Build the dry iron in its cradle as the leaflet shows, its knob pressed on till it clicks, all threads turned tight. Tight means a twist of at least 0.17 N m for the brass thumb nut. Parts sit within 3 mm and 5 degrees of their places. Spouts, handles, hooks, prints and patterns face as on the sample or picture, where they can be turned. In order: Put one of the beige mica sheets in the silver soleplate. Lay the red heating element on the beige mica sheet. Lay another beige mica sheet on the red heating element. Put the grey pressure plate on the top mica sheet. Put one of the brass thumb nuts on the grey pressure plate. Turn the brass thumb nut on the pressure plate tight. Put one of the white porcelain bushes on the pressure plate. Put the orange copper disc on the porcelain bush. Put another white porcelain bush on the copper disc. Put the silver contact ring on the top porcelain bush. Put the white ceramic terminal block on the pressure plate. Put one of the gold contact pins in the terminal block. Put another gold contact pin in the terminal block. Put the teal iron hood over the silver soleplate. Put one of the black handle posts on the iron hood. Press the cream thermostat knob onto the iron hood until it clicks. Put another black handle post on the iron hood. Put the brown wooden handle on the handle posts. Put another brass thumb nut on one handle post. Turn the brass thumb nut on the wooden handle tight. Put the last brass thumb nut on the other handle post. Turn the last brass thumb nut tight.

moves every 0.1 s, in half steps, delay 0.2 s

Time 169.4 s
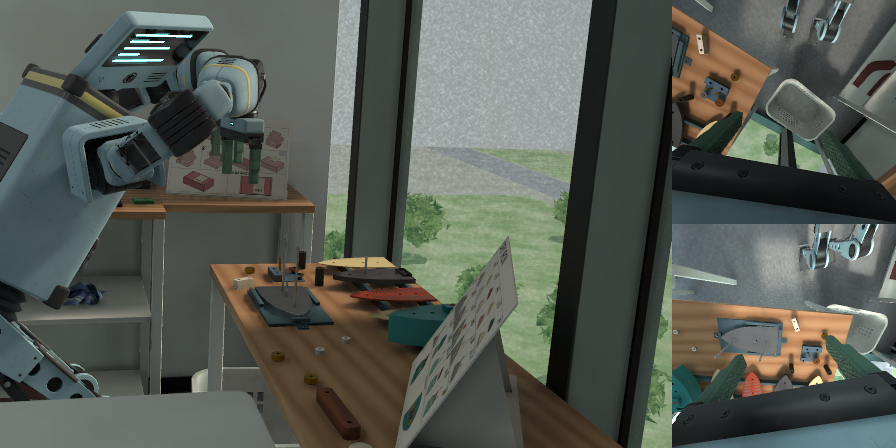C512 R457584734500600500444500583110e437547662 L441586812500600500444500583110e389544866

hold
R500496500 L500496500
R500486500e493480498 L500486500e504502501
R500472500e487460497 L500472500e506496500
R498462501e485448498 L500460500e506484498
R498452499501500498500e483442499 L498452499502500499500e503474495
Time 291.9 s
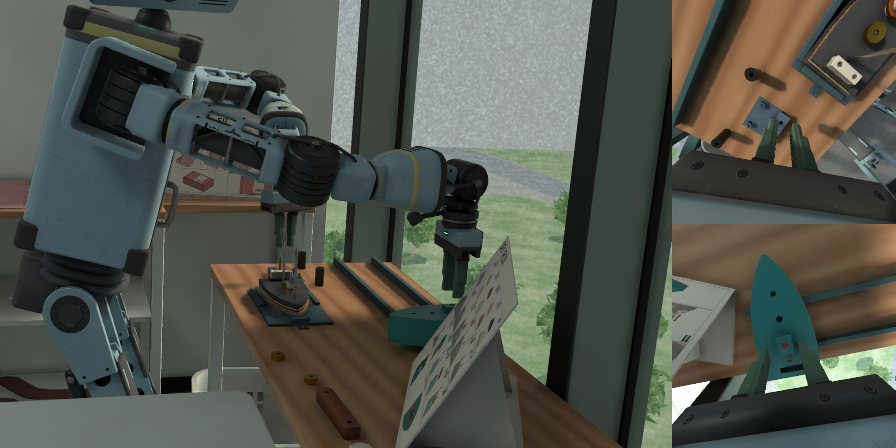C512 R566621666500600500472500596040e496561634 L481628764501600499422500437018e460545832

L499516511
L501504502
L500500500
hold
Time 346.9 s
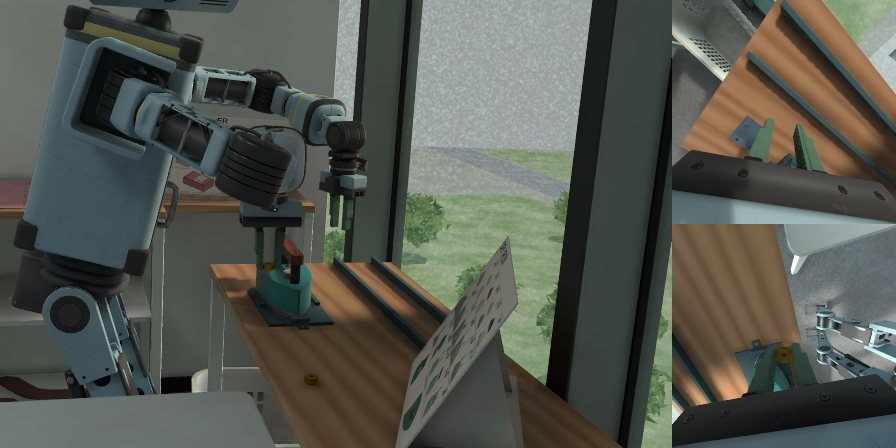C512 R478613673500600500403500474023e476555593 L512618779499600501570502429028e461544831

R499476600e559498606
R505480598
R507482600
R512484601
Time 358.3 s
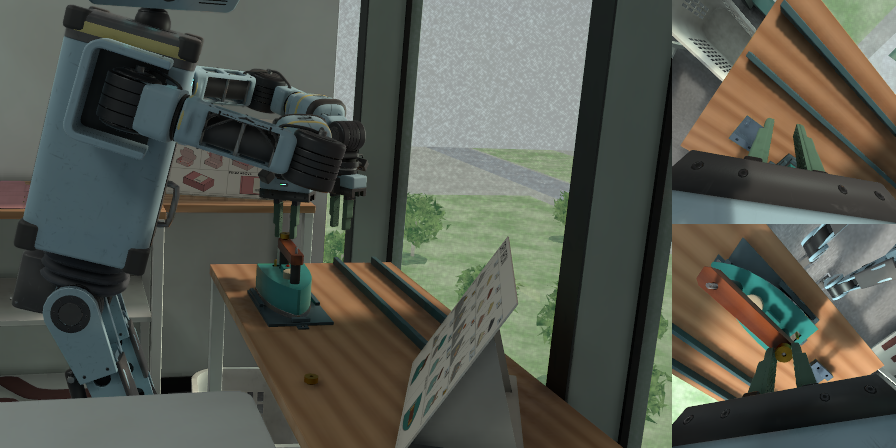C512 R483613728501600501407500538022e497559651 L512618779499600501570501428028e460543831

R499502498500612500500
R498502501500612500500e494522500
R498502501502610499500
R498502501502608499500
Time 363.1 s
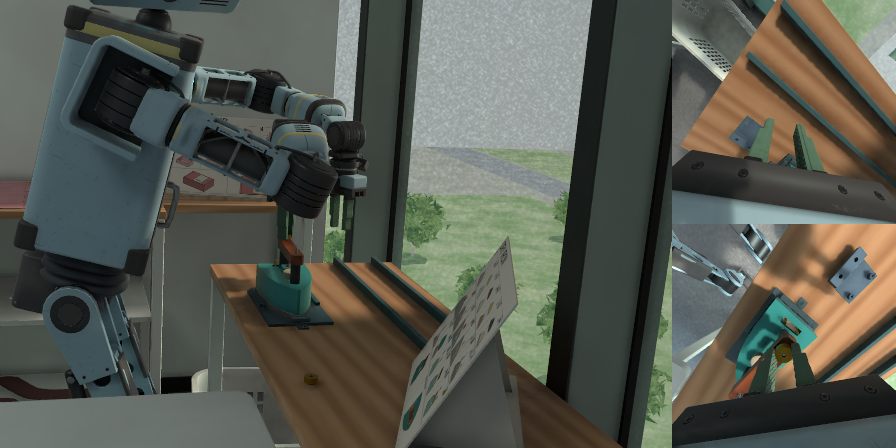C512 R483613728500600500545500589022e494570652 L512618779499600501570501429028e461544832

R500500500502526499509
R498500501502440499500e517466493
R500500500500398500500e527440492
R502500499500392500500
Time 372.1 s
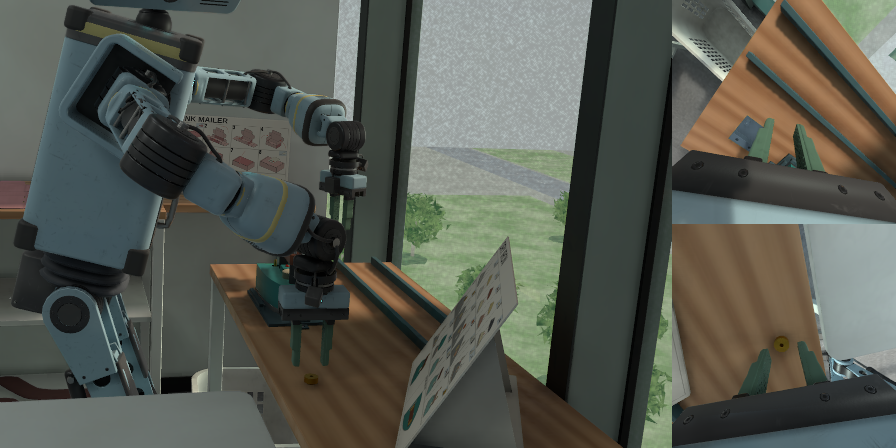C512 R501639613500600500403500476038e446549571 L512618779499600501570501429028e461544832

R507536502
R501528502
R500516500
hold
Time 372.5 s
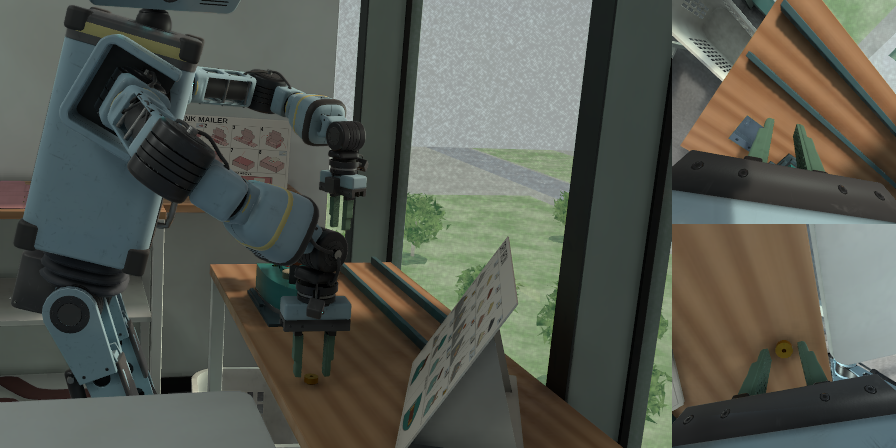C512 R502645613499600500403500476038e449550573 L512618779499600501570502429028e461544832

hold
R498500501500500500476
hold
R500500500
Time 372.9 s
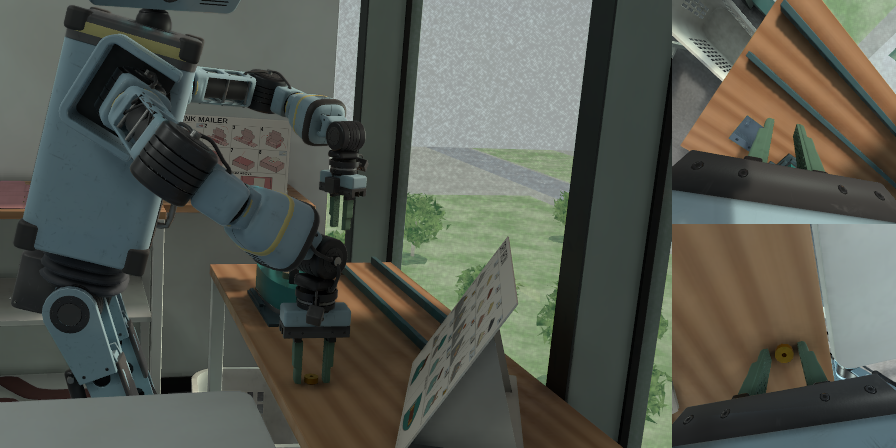C512 R502647613500600500403500476038e449551573 L512618779499600501570502428028e461544832

hold
hold
hold
R501472504
R498444509
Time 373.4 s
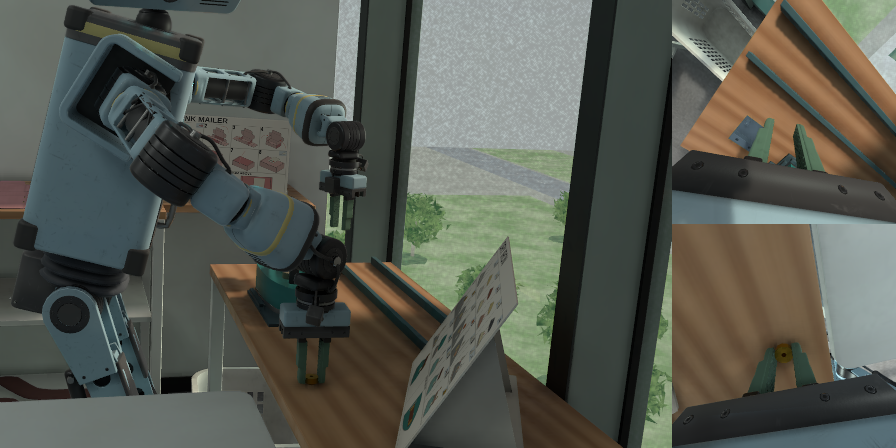C512 R502647613500600500403500476022e449551573 L512618779499600501570502429028e461544832

R496426524
R494420543
R492424560
R488434570
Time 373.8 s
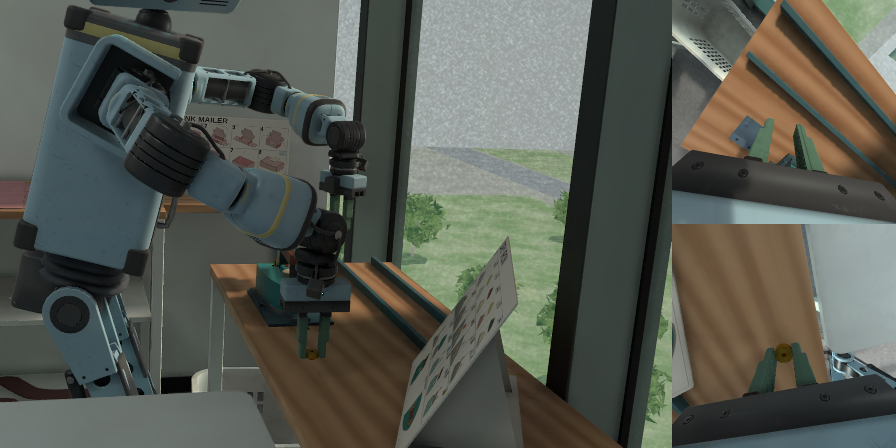C512 R501635617500600500403500476022e447548572 L512618779499600501570502429028e461544832

R489444578
R489450586e545500520
R488456589
R488460591
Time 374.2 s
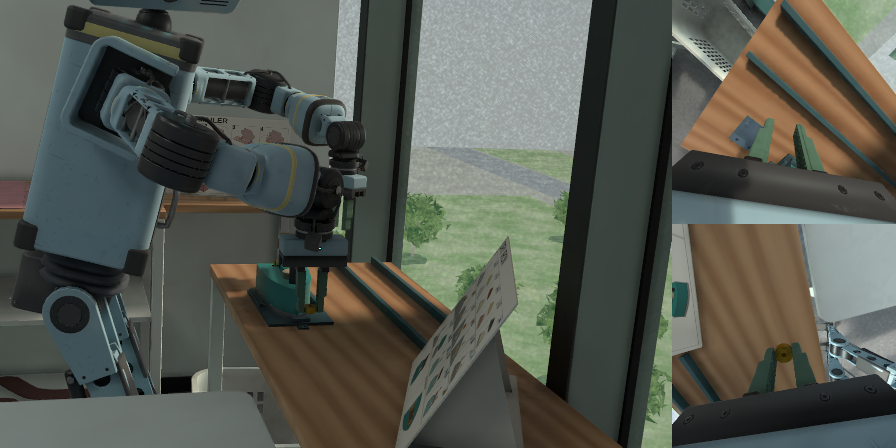C512 R499620633500600500403500477022e450547573 L512618779499600501570502429028e461544832

R486466591
R487470593
R487474595
R486476597
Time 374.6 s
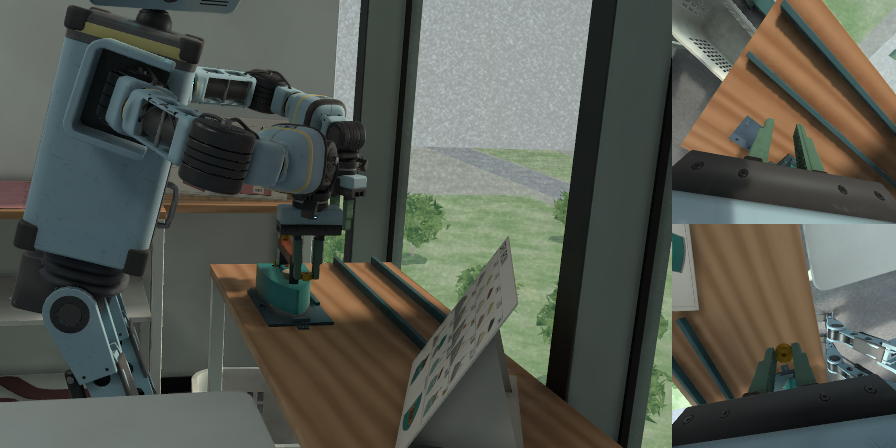C512 R496612652500600500403500477022e463548581 L512618779499600501570502429028e461544832

R485480596500498500500e568506572
R485482596e566504579
R486484597e562506586
R485490596e554510589
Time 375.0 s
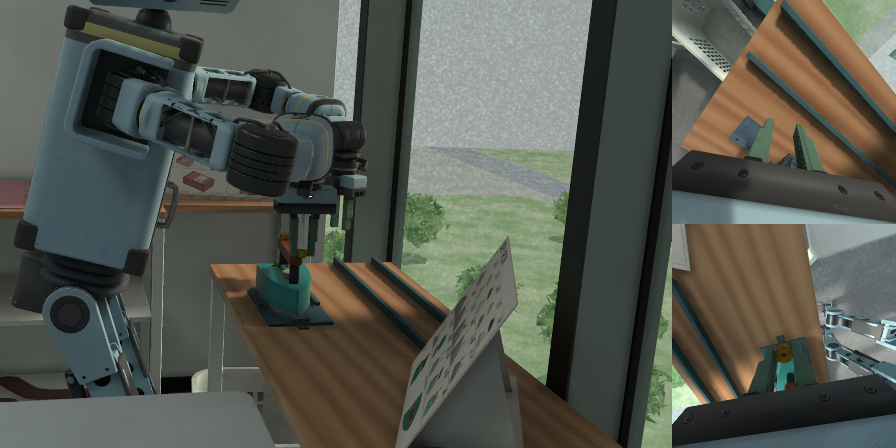C512 R493607674500600500403500476022e479551595 L512618779499600501570502428028e461544831

R488494597502500499500e549510592
R489504586e537512585
R491518557
R497524526
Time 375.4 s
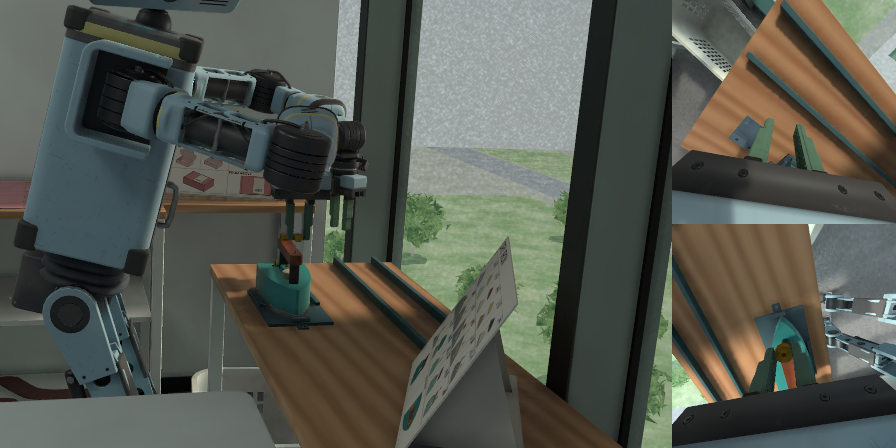C512 R490605695500600500403500476022e491553615 L512618779499600501570502428028e461544831

R498520509
hold
hold
hold
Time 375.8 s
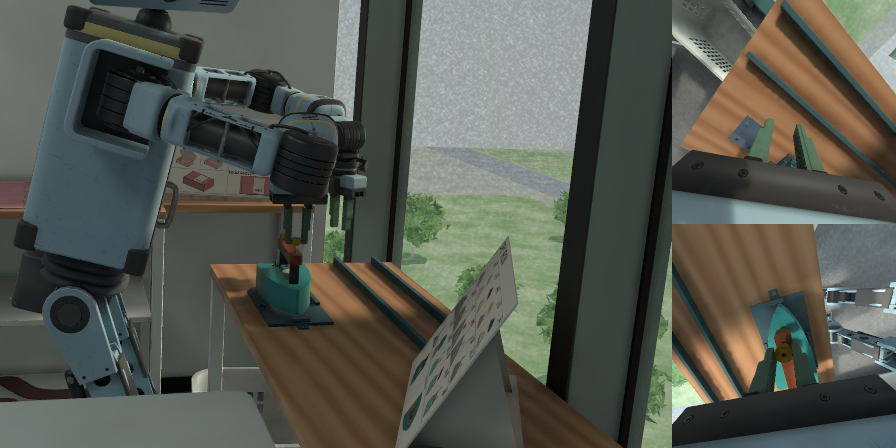C512 R489609701500600501403500476022e494556623 L512618779499600501570502429028e461544832

R499502498
R501504498
R501506498
R500510500
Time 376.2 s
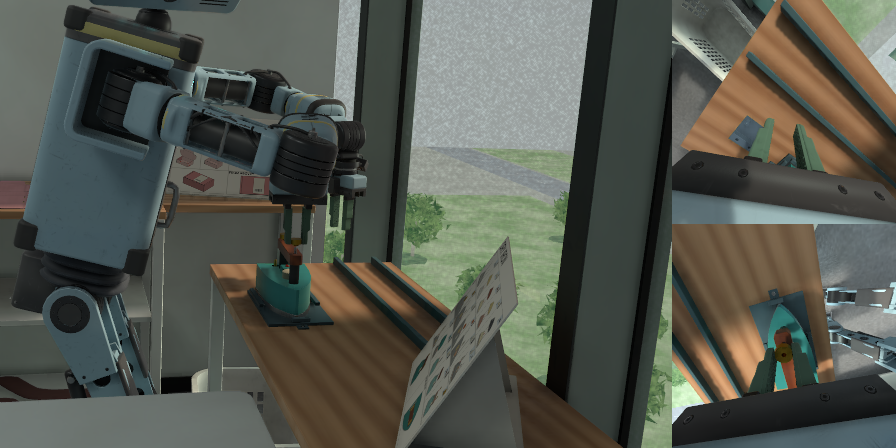C512 R489609700500600501403500476022e494556623 L512618779499600501570502428028e461544832

R500512500
R500510500
R500510500
R500508500
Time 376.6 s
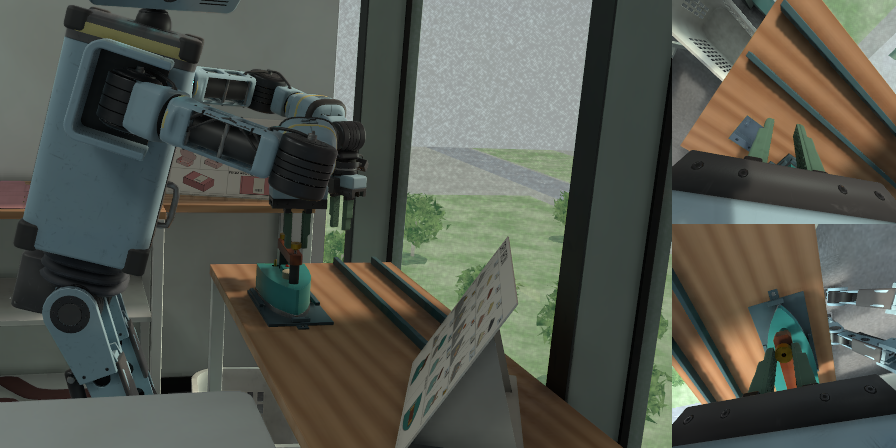C512 R489611700500600500403500476022e493557622 L512618779499600501570502428028e461544832

R500504500
R500502500500500500490
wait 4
R500502500500546500507
R500502500500592500500
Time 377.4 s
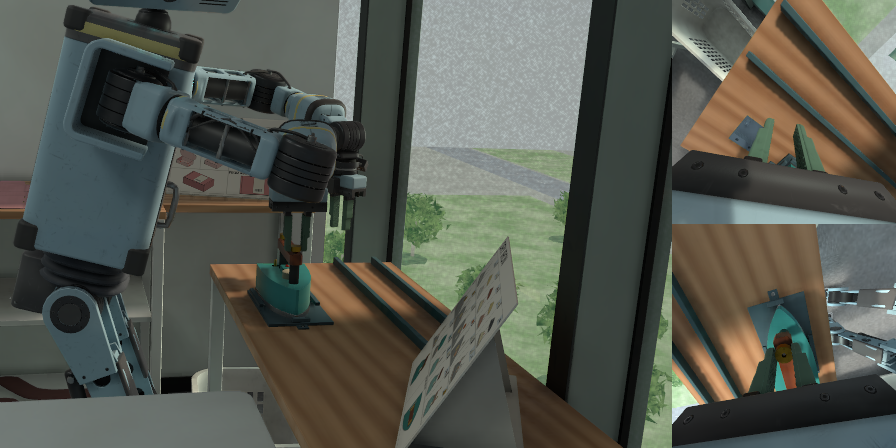C512 R489613700500600500403500476022e493558622 L512618779499600501570502429028e461544832

R500502500500608500500
R502502499500612500500e494516502
R502502499502612499500
R502502499502612499500
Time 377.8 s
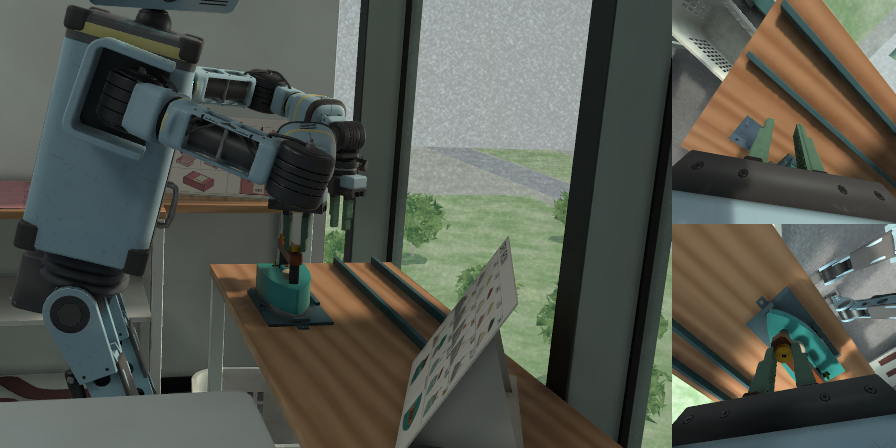C512 R489613700500600500404500529022e492561623 L512618779499600501570502429028e461544832

R502502499500612500500
R502502499500610500500
R502502499500610500500e494520502
R502502499500612500500
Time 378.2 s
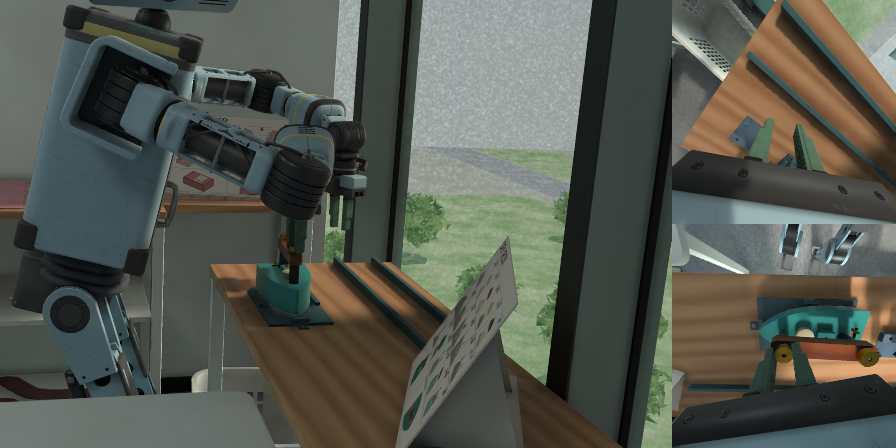C512 R489613700500600500458500591022e491565623 L512618779499600501570502428028e461544831

R501502498502610499500
R501502498502610499500
R501502498500612500500
R501502498500596500510e493518504
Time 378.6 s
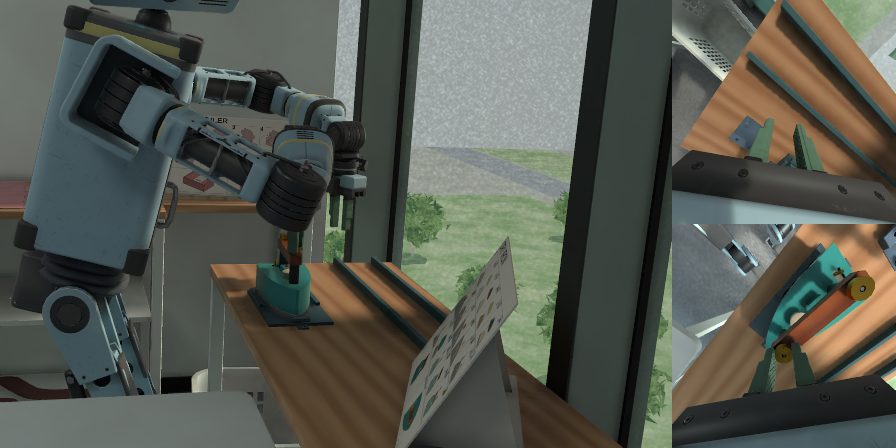C512 R489613700500600501538499592022e489571623 L512618779499600501570501429028e461544832

R501502498500520500508e509478495
R500500500500436500500
R500498500500396500500e513462496
R498500501498390501500
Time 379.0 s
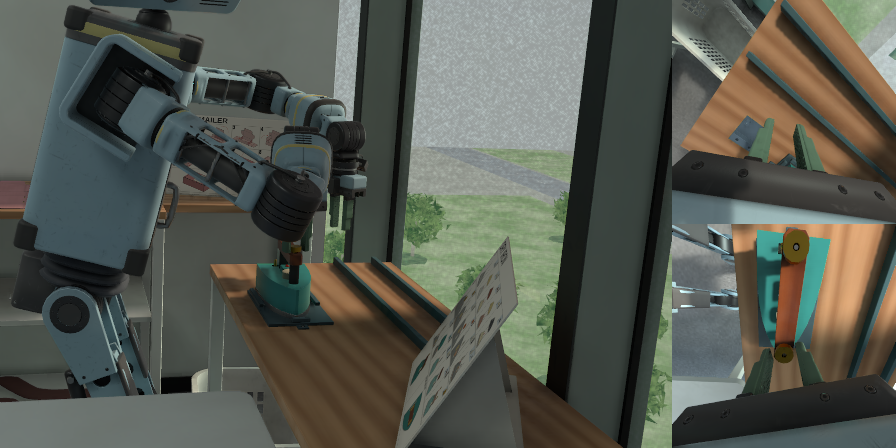C512 R489613700500600501581500558031e488572624 L512618779499600501570502429028e461544832

R500500500498390501500
R500500500500390500500
R500500500500390500500e507474496
R500500500500390500500
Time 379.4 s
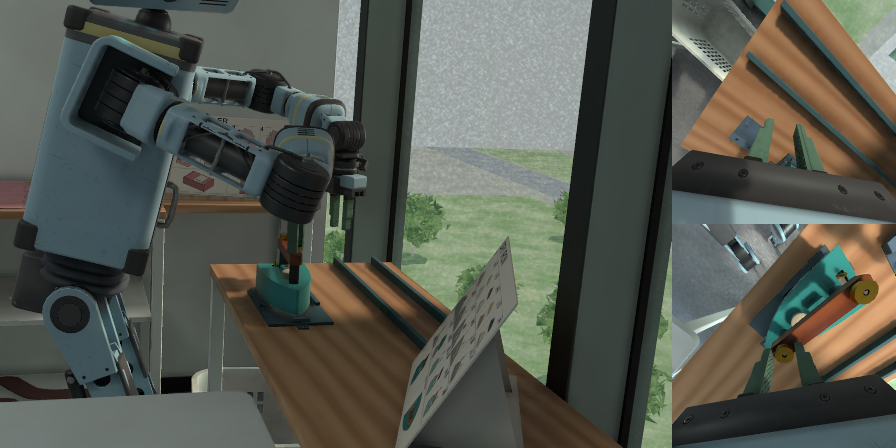C512 R489613700500600500514500599030e491566623 L512618779499600501570501428028e461544832

R500500500500390500500
R500500500498390501500
R500498500498390501500
R501498502500390500500e508476500
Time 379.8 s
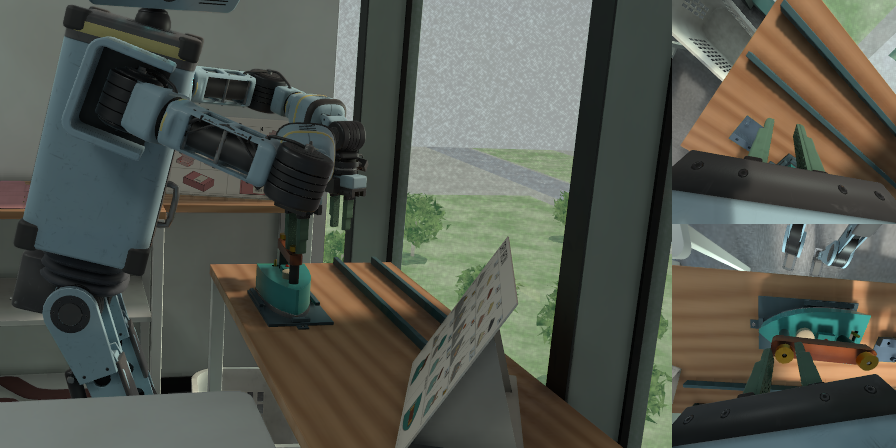C512 R489613700500600501436500577030e492561622 L512618779499600501570502428028e461543831

R500500500500390500500
R500500500500390500500
R500500500500392500500
R500500500500394500500
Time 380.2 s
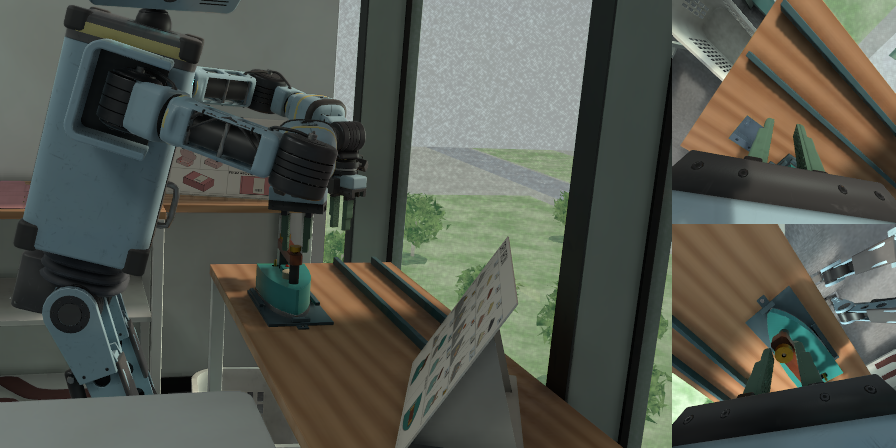C512 R489613700500600500400500504030e494557622 L512618779499600501570502429028e461544832

R502500499500394500500
R500500500500390500500
R500500500499390498500
R500500500499400498489
